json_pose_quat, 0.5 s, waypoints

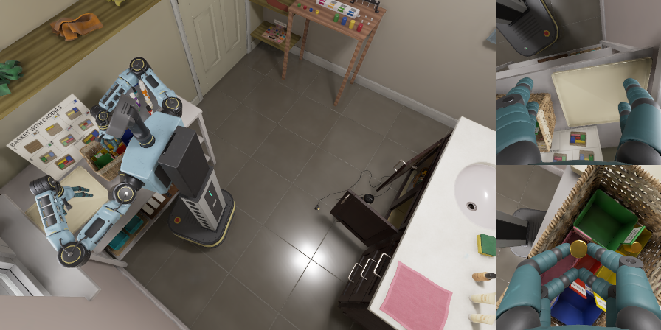R 401 -27 935, -5 34 -94, 99 15 0, 16, tips 19 -15 131, 19 16 131, -19 5 127, -19 -6 127. L 346 315 1022, 4 -3 -100, 50 87 0, 112, tips 19 66 131, 19 -66 131, -19 -66 131, -19 66 131. Base. Camera -587 424 2210, 17 -41 -90, -94 -33 -3
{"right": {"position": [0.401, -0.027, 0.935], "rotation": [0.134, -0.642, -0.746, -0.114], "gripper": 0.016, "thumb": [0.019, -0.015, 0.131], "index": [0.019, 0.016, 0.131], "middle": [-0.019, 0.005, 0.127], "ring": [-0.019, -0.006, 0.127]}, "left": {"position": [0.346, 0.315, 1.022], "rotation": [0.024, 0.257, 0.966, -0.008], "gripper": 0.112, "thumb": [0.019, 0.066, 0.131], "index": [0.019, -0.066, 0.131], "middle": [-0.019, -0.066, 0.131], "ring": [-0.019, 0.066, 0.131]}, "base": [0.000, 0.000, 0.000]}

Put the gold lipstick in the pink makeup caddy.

{"right": {"position": [0.401, -0.026, 0.876], "rotation": [0.131, -0.639, -0.749, -0.113], "gripper": 0.001, "thumb": [0.019, -0.003, 0.126], "index": [0.019, -0.004, 0.122], "middle": [-0.019, -0.002, 0.123], "ring": [-0.019, 0.002, 0.123]}}
